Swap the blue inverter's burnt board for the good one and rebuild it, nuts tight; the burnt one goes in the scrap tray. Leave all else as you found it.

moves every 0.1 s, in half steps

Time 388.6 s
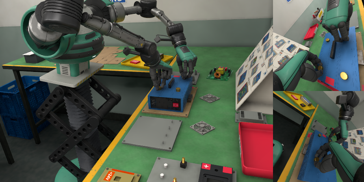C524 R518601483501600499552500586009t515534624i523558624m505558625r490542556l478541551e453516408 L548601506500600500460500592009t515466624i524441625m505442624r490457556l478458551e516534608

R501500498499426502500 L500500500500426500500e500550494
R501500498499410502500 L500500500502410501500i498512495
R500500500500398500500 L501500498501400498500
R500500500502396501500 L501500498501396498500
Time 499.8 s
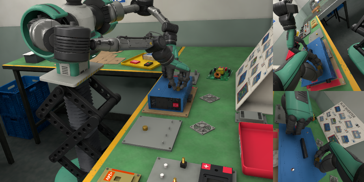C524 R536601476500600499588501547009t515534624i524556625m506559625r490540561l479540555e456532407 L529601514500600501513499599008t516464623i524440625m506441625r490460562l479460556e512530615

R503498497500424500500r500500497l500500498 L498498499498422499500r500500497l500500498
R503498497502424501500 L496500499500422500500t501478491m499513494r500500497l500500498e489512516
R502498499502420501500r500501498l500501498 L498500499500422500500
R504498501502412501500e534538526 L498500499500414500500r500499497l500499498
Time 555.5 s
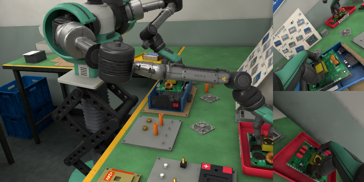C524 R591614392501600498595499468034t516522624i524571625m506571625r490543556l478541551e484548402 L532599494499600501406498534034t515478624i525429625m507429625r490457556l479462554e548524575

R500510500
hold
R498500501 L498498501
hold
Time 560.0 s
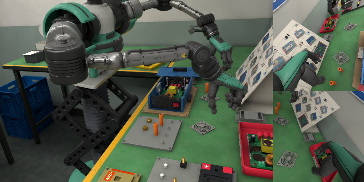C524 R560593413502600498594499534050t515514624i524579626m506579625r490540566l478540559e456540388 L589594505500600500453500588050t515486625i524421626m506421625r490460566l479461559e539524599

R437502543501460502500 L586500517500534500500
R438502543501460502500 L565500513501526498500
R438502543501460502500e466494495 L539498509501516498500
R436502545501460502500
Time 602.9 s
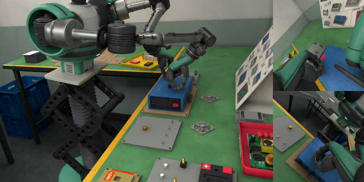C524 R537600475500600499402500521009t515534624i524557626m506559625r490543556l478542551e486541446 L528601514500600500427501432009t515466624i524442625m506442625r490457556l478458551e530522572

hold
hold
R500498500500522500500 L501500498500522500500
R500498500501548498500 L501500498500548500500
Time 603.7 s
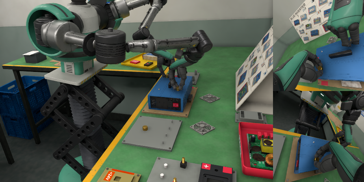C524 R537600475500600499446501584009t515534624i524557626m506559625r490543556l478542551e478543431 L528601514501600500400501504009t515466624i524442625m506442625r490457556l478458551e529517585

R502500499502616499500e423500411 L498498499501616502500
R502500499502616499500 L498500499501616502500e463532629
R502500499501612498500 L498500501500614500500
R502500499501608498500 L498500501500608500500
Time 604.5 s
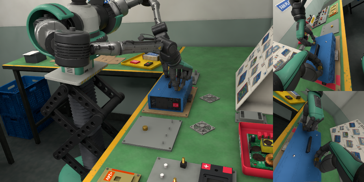C524 R537600475500600500568500574009t516534624i524557626m506558625r490543556l478542551e455537409 L528601514500600500479500598009t515466624i524442625m506441626r490457556l478458551e518517614

R501500496498562499500 L500500500502560501500e505514497
R501500496498562499500e491504495 L500500500502562501500e509548506
R501500498498562499500e494530498 L502500501502564501500e509562505
R501500496500572500500e501550504 L501500502502570501500e515564492
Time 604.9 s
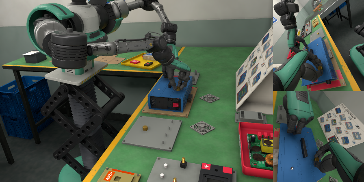C524 R537600475501600500592500539009t516534624i524557626m506558625r490543556l478542551e453537408 L528601514501600500521499598009t515466624i524442625m506442625r490457556l478458551e519523614

R501500496500592500500 L502500501502590501500
R501500496500608500500 L502500501502608501500
R501500496498616499500 L500500500501618502500
R501500498498608499500 L500500500502610501500e536512412
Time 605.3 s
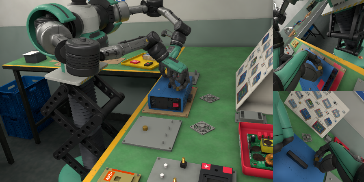C524 R537600475501600500594500467009t517534624i524557626m506558625r490543556l478542551e460545413 L529601514500600500581500559009t515465624i524442625m506441626r490457556l478458551e525532605

R501500498498588499500t500523491i497486494e561506550 L500500500502588501500
R501498498500560500500 L500498500502560499500
R501498498500532500500 L500498500502530501500
hold
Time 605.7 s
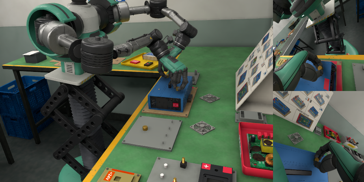C524 R537600475501600500576499435009t516533624i524556625m506558625r490543556l478542551e469546420 L529601513499600500597501526009t515465624i524442625m506441626r490457556l478458551e529533593

hold
R499500498499498502500t501521492i498489496m500492496 Lt503480492i498511496m499511494
Rt500509497i499496498m500496498 Lt501491498i499505499m500505498
R499500498499496502500t500499500i500501500m500501500 L500498500501498498500t500501500i500499500m500499500
R501500498499494502500t500499500 L500498500501494498500t500501500
R499500498499480502500t500499500i500502500m500502500 L500500500501482498500t500501500i500498500m500498500
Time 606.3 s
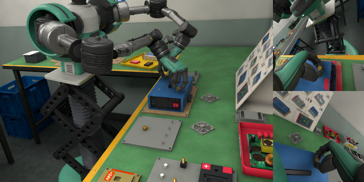C524 R537600475501600500577499436013t516531625i524558626m506559625r490543556l478542551e469546420 L529600514500600500596500528012t515467624i525440626m506440626r490457556l478458551e529533593

R499500498500462500500t500499500i499502500m500502500e476486475 L500500500500464500500t500502500i500498500m500498500
R498500499500428500500t499497500i500505500m500505500r500500501 L500500500498430499500t500504500i499496500m500495500r500500501
R500500500499400502500t499493499i500510499m500507500r500497503l500499501 L499500502498402499500t500506500i499492500m500492500r500502503l500500503e469488583
R498500499499384502500t498494499i500508500m500506500r500498506l501498505 L498498501499388498500i499492500m500494500r500502506l501502505
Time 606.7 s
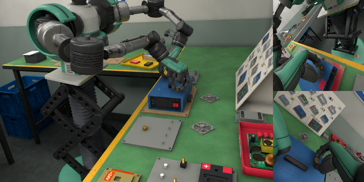C524 R537600475500600499597500474022t516527625i524563625m506564625r490542557l478541551e461544413 L529601514500600501575499566021t515471624i524435626m506434626r490458557l478458552e526532604

R498500501501384502500t499498500i500504500r500499504l500499504e444474462 L498498501499388498500i500496500m500498500r500501504l500501503
R498500501502396501500t500501500r500500506l501499506e467460477 L498498501498400499500i500501500l501502504
R501498502502412499500e488448491 L498498499498414499500i500502500r500500502
R502498501502420499500r500500504l501499504 L498498499498422499500l501501503
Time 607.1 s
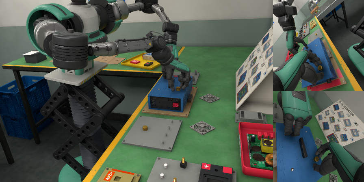C524 R537601475500600498590501544027t515525624i524568625m506567625r490540564l479539558e454537408 L529601514501600501515499599026t515474624i524432626m506432626r490459562l479461557e519527616

R502496499502424499500t500501500l500500502 L496498499498424499500r500500502
R502498501502424501500 L496500499498424499500r500500502l500500502
R502498501502424501500 L498500499498424499500r500500502
R501498502502416501500e535526522 L500500500498416499500r500500502
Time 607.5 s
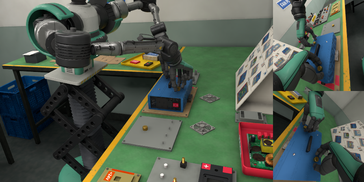C524 R537600475500600499556501583026t515526624i524568625m506567625r490540566l478539560e456538410 L528601514500600501464499593026t515474624i524433626m506432626r490460565l478461560e517526618

R500498500502406501500 L502500499498406499500
R502498501500396500500 L503500497499396498500
R502500501500388500500e576514564 L503498497499388498500e548510409
R499500502500384500500 L501498498501384498500
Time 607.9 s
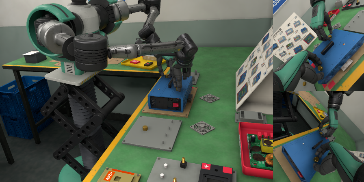C524 R537600475500600500490501599026t515526624i524568625m506567625r490540566l478539560e467543418 L528601514500600500413500549026t515474624i524433626m506432626r490460566l478461560e524530608

R499498502500382500500 L501500498501382498500e544514377
R500500500498382501500 L499500498500382500500
R500500500498382501500 L499500498500382500500e520500379
R498500499498392501500 L498500499502392501500e511470391
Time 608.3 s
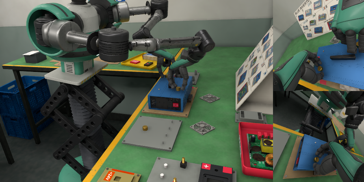C524 R537600475500600501421500561026t515526624i524568625m506567625r490540566l478539560e482543437 L528601513500600499404499470026t515474624i524433626m506432626r490460566l478461560e531533585

R500498500498414499500 L500498500502412499500e501454411
R501500498496442499500m500502501 L498496499502442501500e498466448
R501500498496472499500 L498496499502472501500
R500500500
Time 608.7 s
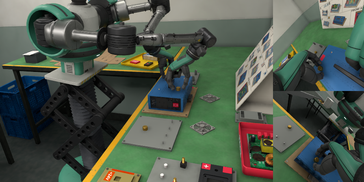C524 R537600475500600500402500521027t515526624i524568625m506568625r490540566l478539560e486541446 L528601513501600500426501432026t515474624i524433626m506432626r490460566l478461560e531526573

L500500500
hold
hold
hold
Rt500504500i500495500m500494500 Lt500495500i500506500m500506500e499490498
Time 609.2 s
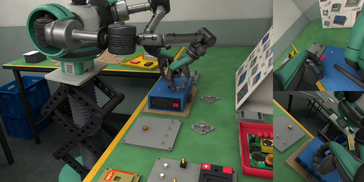C524 R537600475500600500402500521027t515526624i524568625m506568626r490540566l478539560e486541446 L528601513501600501426501432026t515474624i524433626m506432626r490460566l478461560e531526573

hold
R500500500500502500500t500504500i500495500m500494499 L500500500500502500500t500495500i500506500m500506500e497482495
R498500499500508500500t500503500i500495500m500494499 L499500502500506500500t500496500i500506500m500506500e497480497
R500500500500520500500t500503500i500495500m500495500 L500498500500520500500t500496500i500506500m500506500e496476505
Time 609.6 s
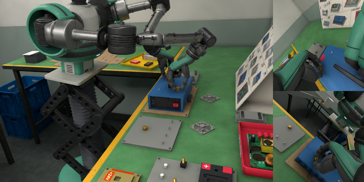C524 R537600475500600500403500523015t515531624i524561625m506561625r490540566l478539560e486541445 L528601514501600500425501433014t515468625i524439626m506439626r490460566l478461560e531523572

R500500500500538500500t500503500i500495500m500501500 L500500500500538500500t500499499i500502499m500502499
R500500500501570498500t499500500i499499500m500499500e476504450 L498500499499570502500t501490497i499506498m500505497r500500499l501500498
R501502498501598498500t500509497i498495498m500494497r500500499l501500499 L498500499499598502500t502480493i498510496m499509495r500500497l501500497
R501500498501614498500t502517494i498492496m499489495r500500497l501500497 L498498499502614501500t503475490i497513495m499512494
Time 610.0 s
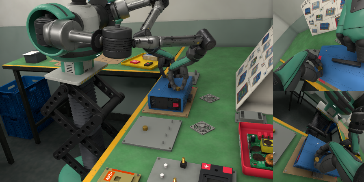C524 R537601475501600499422501562013t515533624i524560626m506561626r490540566l479539559e482542437 L528601514500600500404500472010t515466624i524441626m506441625r490460565l479461558e530519580

R501500498502618499500t503523491i498487495m499486493e429506402 L500498500501618498500r500500497l501500497
R501498498502618499500r500500497l501500497 L499498502500618500500i497513495m500512494r500500497
R501498498502618499500r500500497 L499498502500616500500t502477491l501500498e463518627
R500498500501614498500l501500498 L499498502502612501500t501477491i498514495r500500497l500500498e459528613
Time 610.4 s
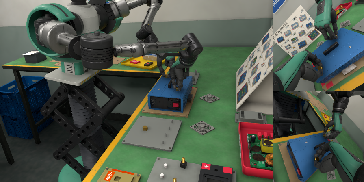C524 R537601475500600499491501600009t515535623i525558625m506559625r490540562l479539556e467543418 L528601514500600501414500550009t516465624i523441626m506442625r490460561l479461555e524518603

R501498498501610498500m500488495r500500497l500500498 L499500502502608501500
R501498498502594499500l500500498 L500500500499594502500r500499497l500500498
R501498498502576499500e464470474 L500500500499576502500
R502498499501566498500r500501498l500501498 L500498500499564502500
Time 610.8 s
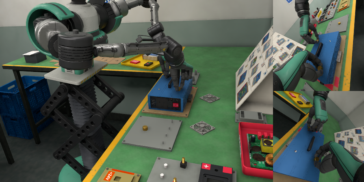C524 R537601475500600500554500584009t516534623i525558625m506558625r490540559l479539553e456538410 L528601514501600501463500593008t516465624i524442626m506441625r490459558l479461553e518519615

R502498499500562500500 L502498501502562501500t501477491r500499498l500499499e499486496
R501498498500562500500e488492492 L502498501502562501500e504514499
R500500500498562499500i497488495r500501499l500501499e491518495 L502500501500562500500e507544504
R500500500498564499500e494536498 L502500501500564500500t500477491r500499499l500499499e510560503
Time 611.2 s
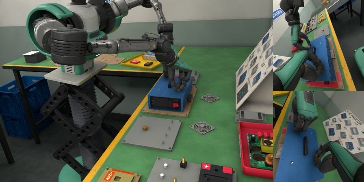C524 R537601475500600500584500554009t516534623i525558625m506558625r490541557l478540552e453536408 L528601514501600501504499600009t516465624i524442626m506442625r490458556l478460552e519520614

R501500498500572500500 L502500501502570501500e514562494
R501500498500588500500r500501499l500501499 L502500501502588501500
R502500499500604500500 L502500501502604501500
R502498499501614498500 L500500500501614502500
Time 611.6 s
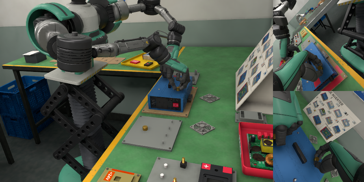C524 R537601475500600500600500499009t516534623i525558625m506558625r490542556l478542551e457541410 L529601514501600500558499581009t515465624i524442626m506441625r490458556l478459551e523531609

R502498499501610498500 L501500498501612502500e536514412
R502498499498590499500 L501498498502592501500
R501498498498564499500 L501498498502564499500
R501498498500534500500 L500498500501532498500
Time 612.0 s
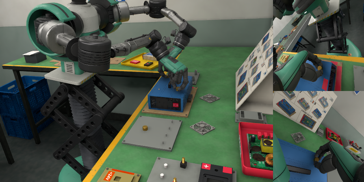C524 R537601475501600499580499440009t515533624i524557625m506557625r490542556l478542551e468545420 L529601514500600500595500531009t515465624i524442626m506441625r490458556l478459551e529533594

L500498500500512500500
hold
hold
Rt501515495i498493498m500493497 Lt501485495i498509497m500508497
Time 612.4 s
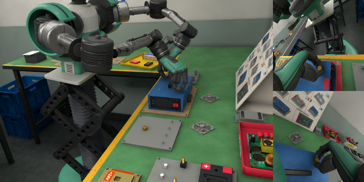C524 R537601475501600500577499436009t515533624i524557625m506557625r490542556l478542551e469546421 L529601514500600500597500525009t515465624i524442626m506441625r490458556l478459551e529533593

Rt500504499i500498499m500498499 L500498500501498498500t500496499i499502499m500502499
R501498498500498500500t500499500i500501500m500501500 Lt500501500i500499500m500499500
R501498498500494500500t500499500i500502500m500501500 L500498500500494500500t500501500i500499500m500499500
R501498498500480500500t500499500i500502500m500502500e491488487 L500498500500482500500t500502500i500499500m500498500
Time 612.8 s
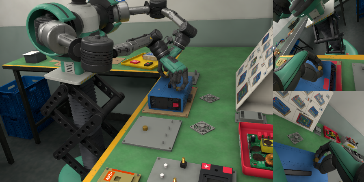C524 R537600475501600500577499437014t515530624i525559625m506559625r490542556l478542551e468545420 L529601514500600500596500527013t515467624i525440626m506439626r490458556l478459551e529533594

R500500500499462502500t500499500i500503500m500502500 L500500500500462500500t500502500i500498500m500498500e491494533
R500500500499430502500t500495500i500507500m500508500r500499502l500499501 L500500500501430498500t500506499i500493499m500493499r500501502l500501501
R500500500501402502500t499495500r500497503l501498505 L500498500499402498500t500506500i499491499r500502506l501502505e470484581
R498500499502386501500i499505501r500499506l500499504 L498500501498388499500t500504500i499494499r500501505l500501504
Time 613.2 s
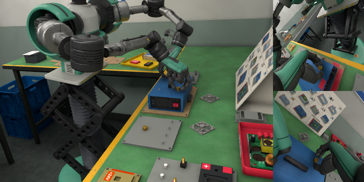C524 R537601475500600499597500475025t515526624i525565625m506566625r490541558l478541552e461542413 L529601514501600501576498565024t515473624i524433625m506433625r490459558l478460553e526532604

R498500501502386501500t499500500r500499504l501498504e444480462 L498498501498388499500i499499500m500499500e461476576
R498498499502398501500t500501500r500500503l501499504e466460478 L498498501498400499500r500500502l500500502
R500498500502412501500r500500502l501499504e488448491 L498498499496414499500
R502498499502422499500r500500502 L498500499498422499500r500500502
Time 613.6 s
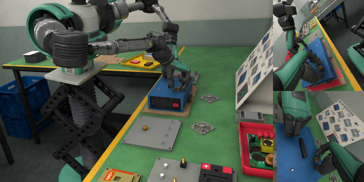C524 R537601475499600499590501544027t515526624i524567626m506567625r490540563l479539558e454535408 L529601514501600501515499599027t515474624i523432625m506432625r490459562l478461556e519527616

R502498499502424499500r500500502e507492504 L498500499498424499500r500500502l501500502e489496518
R502498499502424501500r500500502 L498498499500424500500
R501498502502424501500 L498500499500424500500r500500502
R499500502500416500500 L498500499500416500500l500500502
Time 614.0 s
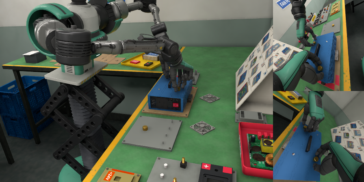C524 R537600475500600499556501583027t515526624i524567626m506567625r491540565l479539559e456537410 L528601514500600501464499593027t515474624i523432625m506432625r490459564l479461558e518527618

R499500502500406500500 L501500498499406498500r500500502
R500500500500396500500e562524548 L502498499499396498500l500500501e537510440
R499500502502388501500 L502498499499388498500
R502498501500384500500 L501500498499384498500e549510389
